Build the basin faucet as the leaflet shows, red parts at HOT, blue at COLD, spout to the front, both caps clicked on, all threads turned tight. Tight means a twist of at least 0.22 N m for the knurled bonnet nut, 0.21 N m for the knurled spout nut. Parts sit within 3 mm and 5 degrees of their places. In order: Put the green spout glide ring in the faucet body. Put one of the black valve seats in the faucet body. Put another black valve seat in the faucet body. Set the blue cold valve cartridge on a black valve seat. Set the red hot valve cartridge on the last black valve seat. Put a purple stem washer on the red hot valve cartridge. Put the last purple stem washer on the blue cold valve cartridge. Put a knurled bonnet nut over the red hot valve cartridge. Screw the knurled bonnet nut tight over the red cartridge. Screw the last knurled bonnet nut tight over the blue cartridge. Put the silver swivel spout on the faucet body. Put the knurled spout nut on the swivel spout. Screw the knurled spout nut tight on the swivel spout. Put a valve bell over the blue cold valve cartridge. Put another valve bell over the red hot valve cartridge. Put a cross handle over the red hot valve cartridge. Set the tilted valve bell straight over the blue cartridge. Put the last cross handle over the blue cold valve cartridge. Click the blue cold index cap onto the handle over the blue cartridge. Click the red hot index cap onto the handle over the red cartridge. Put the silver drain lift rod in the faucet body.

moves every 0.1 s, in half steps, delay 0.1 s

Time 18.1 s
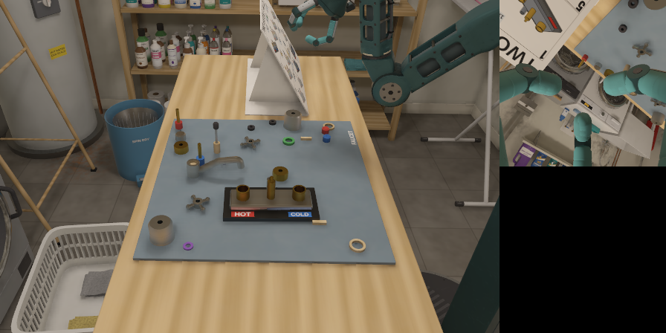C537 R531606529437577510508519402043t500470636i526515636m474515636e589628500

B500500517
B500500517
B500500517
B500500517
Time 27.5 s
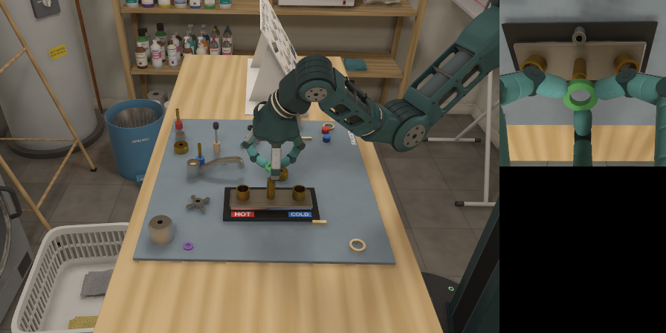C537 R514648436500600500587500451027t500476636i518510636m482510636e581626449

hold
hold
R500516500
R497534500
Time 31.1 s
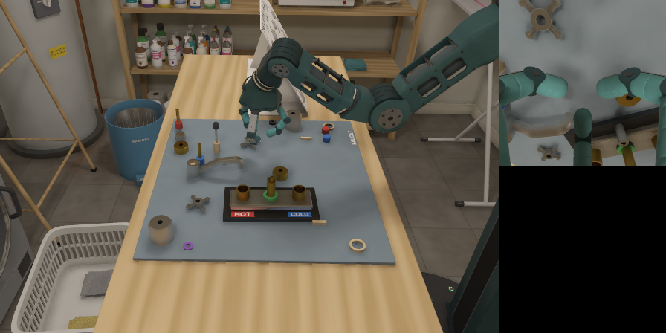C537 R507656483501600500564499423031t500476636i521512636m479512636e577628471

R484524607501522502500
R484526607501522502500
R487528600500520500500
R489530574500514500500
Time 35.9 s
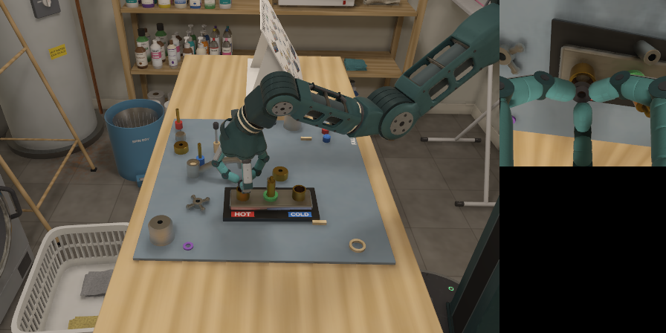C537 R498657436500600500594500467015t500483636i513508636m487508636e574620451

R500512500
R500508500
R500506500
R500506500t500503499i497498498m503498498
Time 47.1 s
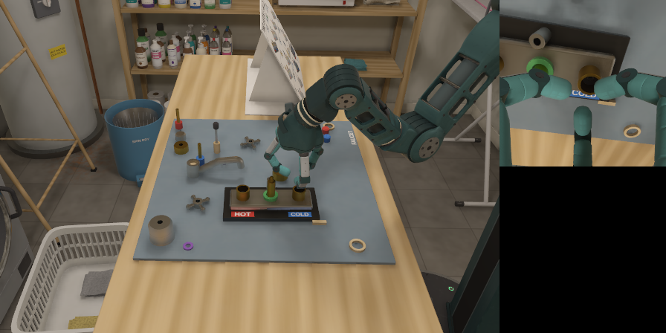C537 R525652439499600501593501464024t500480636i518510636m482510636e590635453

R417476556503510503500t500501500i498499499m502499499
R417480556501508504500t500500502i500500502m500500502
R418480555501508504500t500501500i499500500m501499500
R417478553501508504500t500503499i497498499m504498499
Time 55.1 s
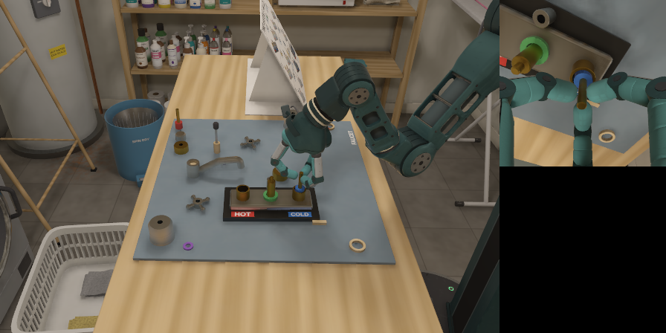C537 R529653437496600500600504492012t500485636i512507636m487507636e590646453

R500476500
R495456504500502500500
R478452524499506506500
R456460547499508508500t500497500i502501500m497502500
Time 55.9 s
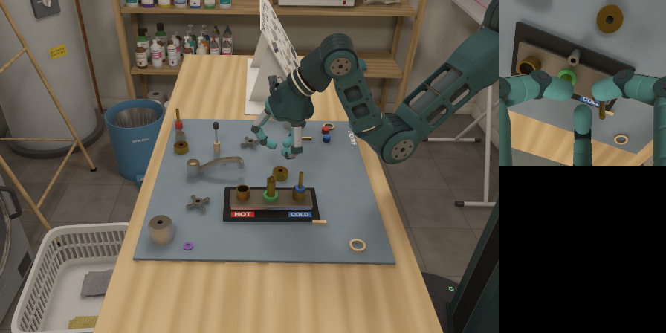C537 R517641450488599501598512483022t500481636i517510636m484509636e580639457

R429484572503510513500
R429484574503510513500
R429484572503508513500
R429484572503508513500
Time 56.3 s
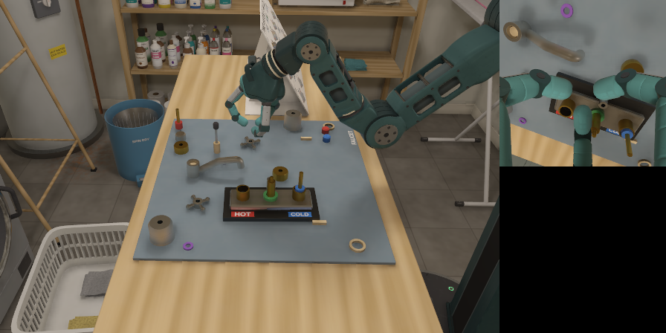C537 R501638466479598504595521476023t500480637i517510636m483510637e573634465

R429484572503508513500
R429482572504506515500
R429482572504504515500
R429484572504504515500
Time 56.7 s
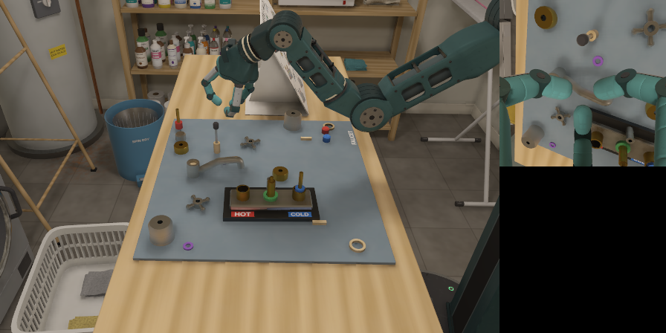C537 R485634482471595508591530472023t500480637i518510636m483510637e568628473

R429484572504504517500
R429484572507504520500
R429484572508504522500
R429484572507502520500
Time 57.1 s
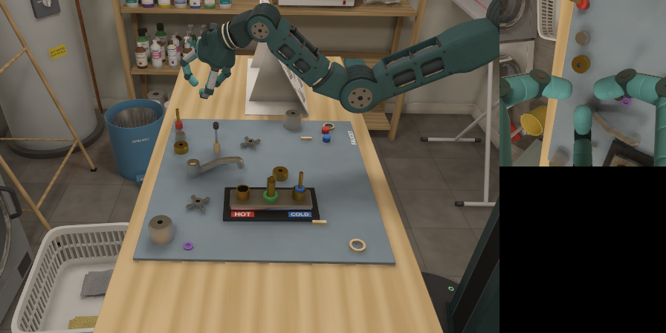C537 R469630499460591512586542470023t500480637i518510636m483510637e563620481

R431484570506502516500
R433486566505502509500
R445496553504500502500
R461502535
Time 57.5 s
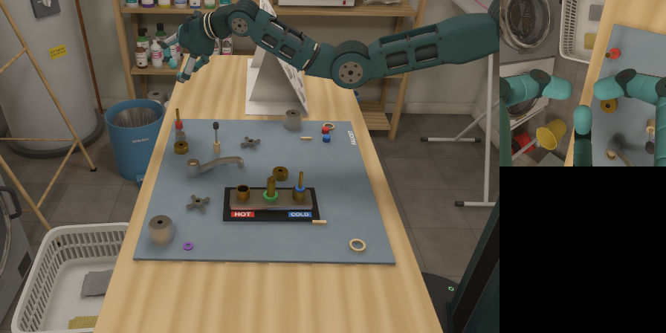C537 R453627514451586516581551470023t500480637i518510636m483510637e558606488

R482504515
R494502502
R499500498500500500500
hold
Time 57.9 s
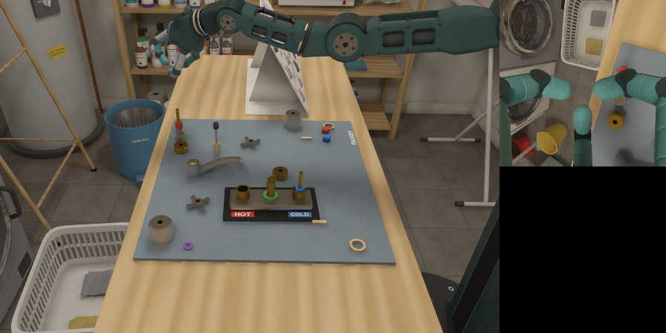C537 R448628520451586517581551471023t500480637i518510636m483510637e555595491

hold
hold
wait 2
R500500497
hold
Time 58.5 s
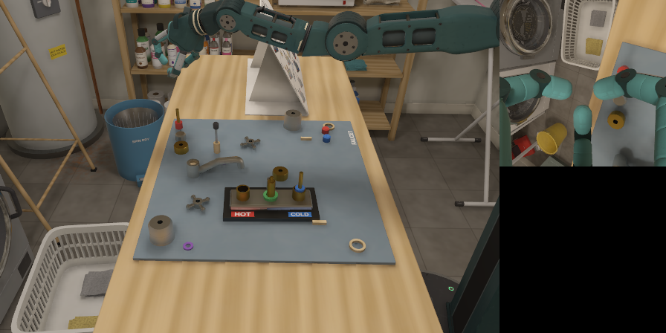C537 R448627519452586517581551471023t500480637i518510636m483510637e555594491

hold
hold
R500504500
R500514500e500516500
R500530500e500534500
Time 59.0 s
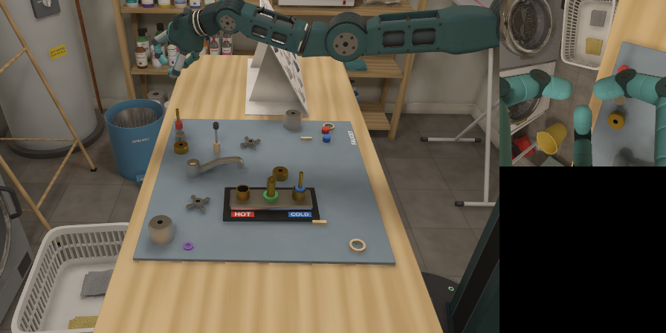C537 R448628519452586517581551471023t500480637i518510636m483510637e555594490

R500544500e500544500
R498550501e500544500
R500552500e500546500
R500548500e500546500
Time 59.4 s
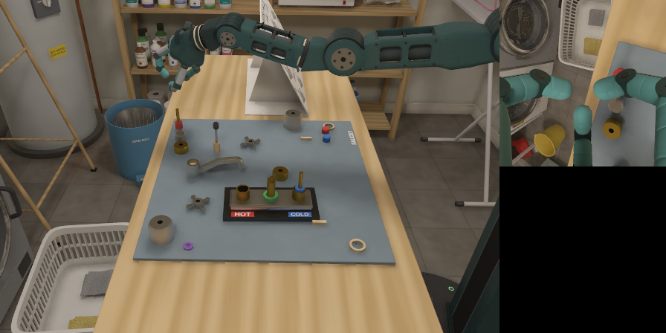C537 R448639519452586517581551471023t500480637i518510636m483510637e555603490

R500544500e500544500
R500542500e500544500
R500542500e500544500
R500536500e500542500
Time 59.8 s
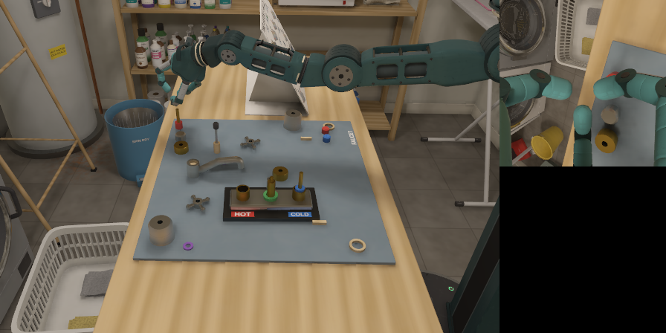C537 R448649519452586517581551471023t500480637i518510636m483510637e555613490

R500522500e500532500
hold
hold
hold
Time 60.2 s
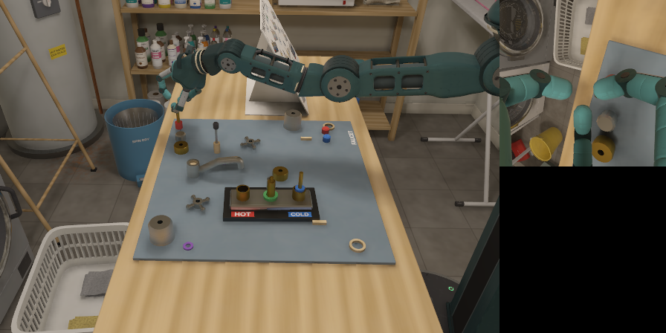C537 R448652519452586517581551471023t500480637i518510636m483510637e555620490

hold
hold
R500502500
R500502500
hold
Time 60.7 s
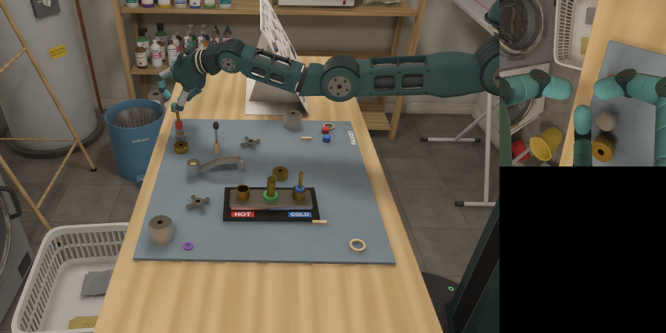C537 R448653519452586517581551471023t500480637i518510636m483510637e555619490

hold
R502508499501498502500
R503514500
R503522500
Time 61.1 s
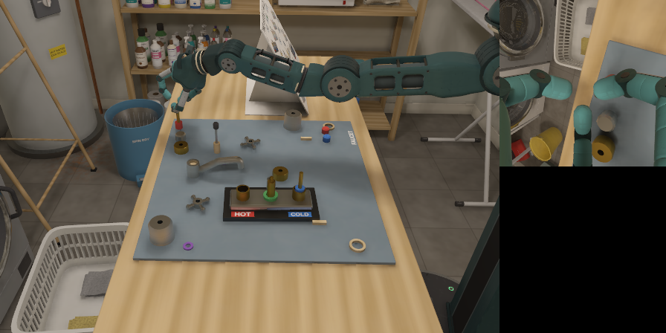C537 R448653519451586517581552472023t500480637i518510636m483510637e555621490

R500522500
R500526500
R500524500t500504500i498499501m503498500
R500516500t500506500i496498501m505497500
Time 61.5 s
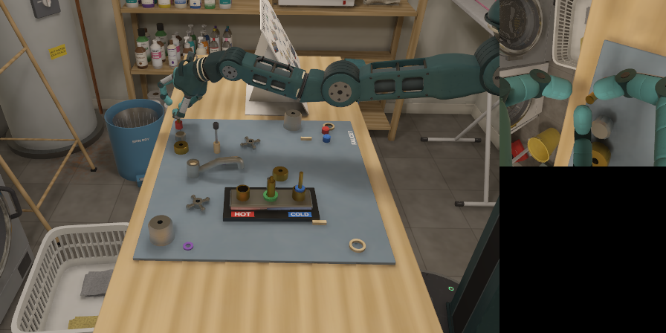C537 R449658519451585517581552472023t500480637i518510636m483510637e556623490

R500506500i496498500
Rt500505500i495497500m505497500
Rt500504500i495497500m505497500
Rt500504500i495497500m505497500
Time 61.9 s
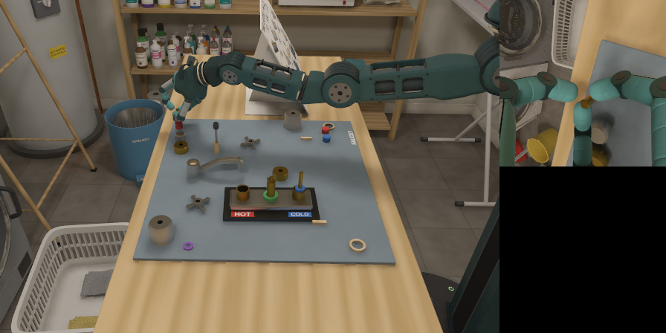C537 R449660519451585517581552472013t500486637i514508637m488507637e556623490

Rt500505499i499500499m501500499
Rt500505500
Rt500501500i498499498m502499498
Rt500501498i495497497m505497497
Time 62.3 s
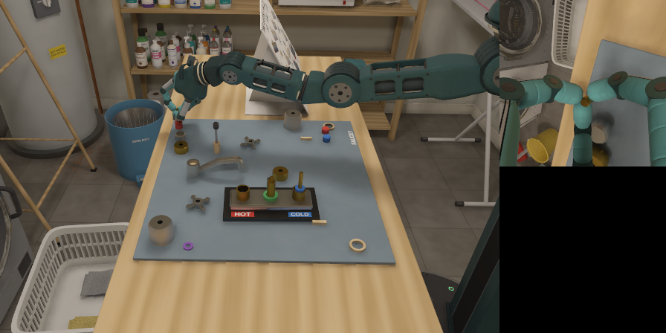C537 R449660519451585517581552472007t500491637i512507637m489506637e556623490

Rt500502497i492496496m508496496
R502486496500502500500t500504496i490495494m509495494
R507464489500506500500m509495494
R517452468500510500500
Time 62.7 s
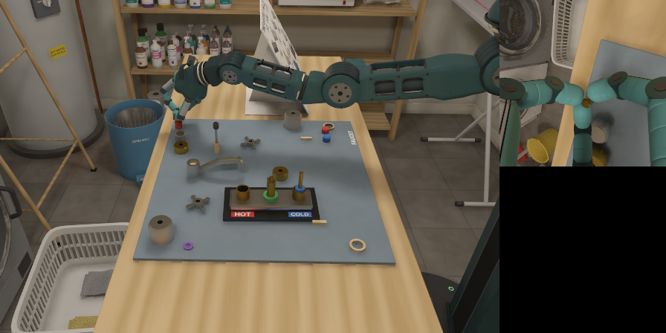C537 R449658519451585518580552471004t500493635i511507637m490506637e556625489

R532456442500514500500i492496495m508496495
R545468423500516500500t500502499i492496495m508496495
R552476413502516499500i491496495m508496495
R554480408502514499500m508496495
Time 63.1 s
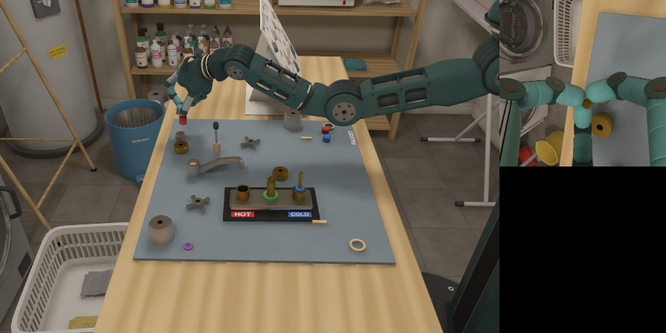C537 R455650508452585522577552464004t500493635i511507637m491505637e558634482

R552482410499514498500m508496495
R552482410499514498500i491496494
R554482408500514497500i491496494m508496494
R554484408500514497500i491496494m508497494
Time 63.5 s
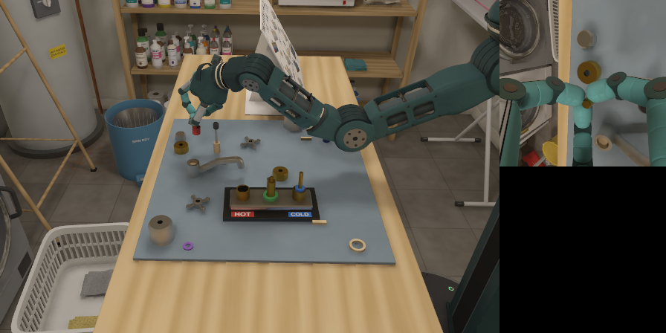C537 R467646488455585526573552456004t500493635i511506637m490505637e561642468

R551482408500512500500i491496494m508497494
R551482408500512500500i491496494m508497495
R552482410500512497500i491496494m508497495
R552482410500510497500i491496494m508497495
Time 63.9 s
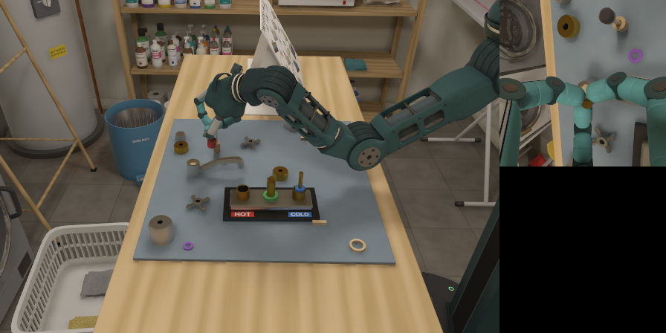C537 R479642468458585531568552449004t500493635i511506637m491505637e564644454

R552482410502510499500i491496494m508497495
R551490411500510500500i491496494m508497495
R551506414499510498500i491496494m508497495
R542522431500508497500i491496494m509497495
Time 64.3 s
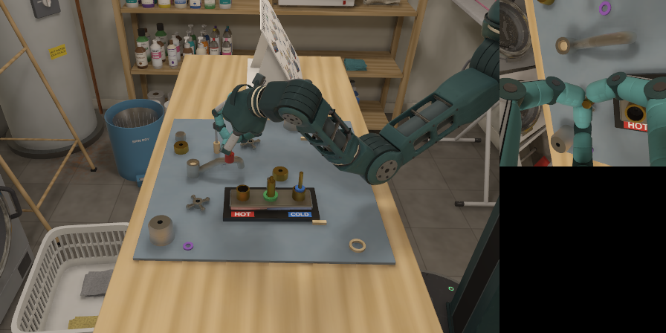C537 R490638448460585534564552444004t500493635i511506637m491505637e569643440

R522538461502508499500i491496494m509497495
R508538485500506500500i491496494m509497495
R503520497499502498500i491496494m509497495
R500504500i491496494m509497495
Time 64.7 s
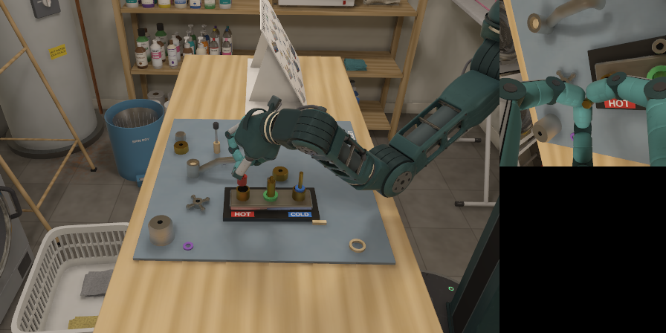C537 R496645438463585536561552441004t500493635i511506637m491505637e574645434

Ri491496494m509497495
Rt500501499i490497494m509497495
R500502500500500503500i490497494m509498495
R500504497500500510500i490497494m509498495
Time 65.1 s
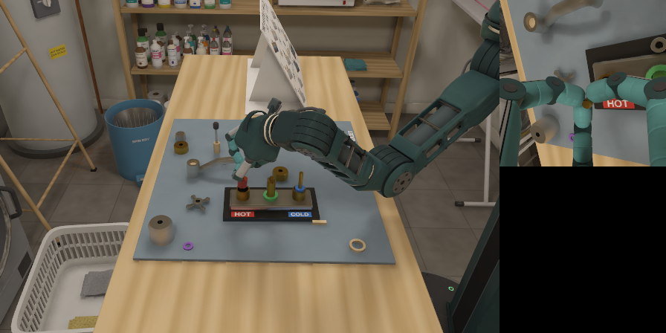C537 R496646438463586536562552440004t500493635i511506637m491505637e573645434

R502506496500500513500i490497494m509498495
R500504497i490497494m509498495
R500506500i490497494m509498495
R500514500501500502500i490497494m509498495
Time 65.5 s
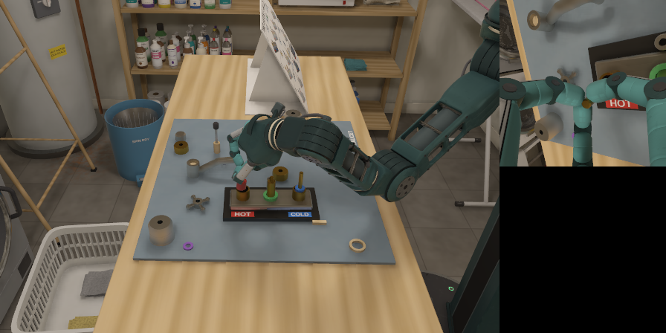C537 R496647437458583536558555440004t500493635i511506637m491505637e576648434

R500520500i490497494m509498495
R500520500i490497494m509498495
R500524500i495498497m505499497
R497524497t500500501i499500500m500500501
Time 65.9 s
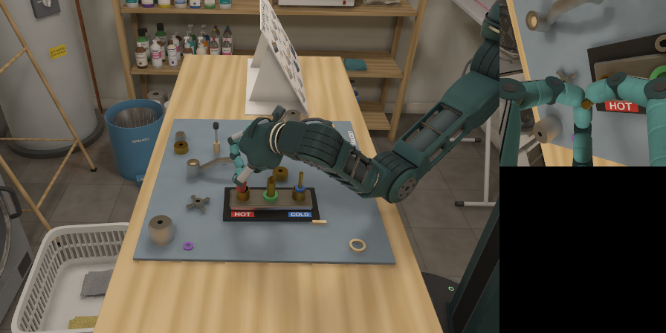C537 R496648438456582537557557441003t500493635i511506636m491505636e577650435

R496522495t500499500i500500501m499501501
Rt500498500i501501500m498501501
R499506498t500497500i502501500m498501500
Rt500496500i502501500m497502500
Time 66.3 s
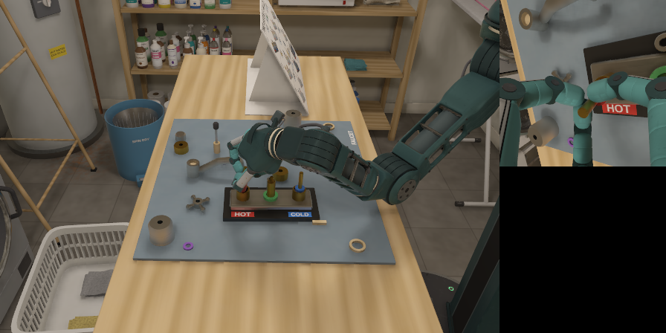C537 R496651438457583536558556441006t500492635i512507637m490506636e577651435

Rt500492501i505503500m494503500
hold
Rt500495501i502501500m497502500
Ri499500500
